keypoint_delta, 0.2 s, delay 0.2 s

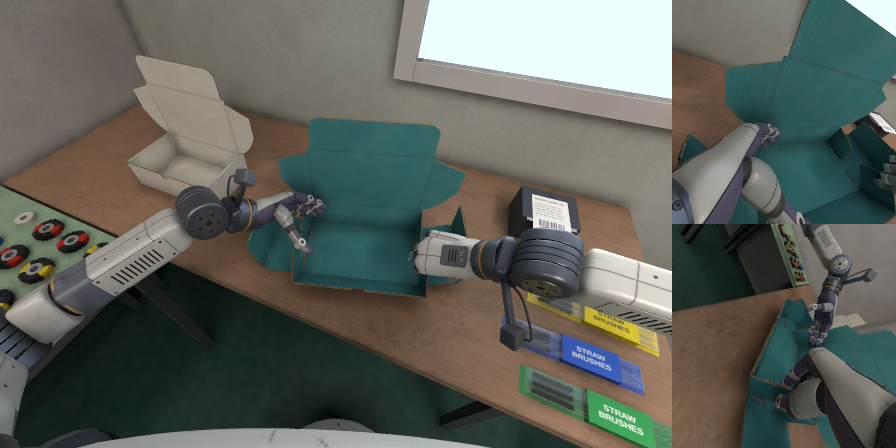R 176 491 295, 6 89 45, -97 -5 22, 0, tips 15 38 125, 16 53 126, 6 43 74, -10 40 66, -21 39 60. L -43 469 379, 79 58 -21, -16 -14 -98, 96, tips 15 18 119, 21 -112 120, 4 -112 122, -12 -113 118, -28 -111 97. Base. Head 3 50. Camera 564, 0 77 64, 100 0 0

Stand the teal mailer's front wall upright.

R503496531500514465492514467t503523490i504478490m500500495r500500495l501501495 L499508502500493496500500495t500500500i500501500m500500500r485495497l509507504 B500500500 E501500
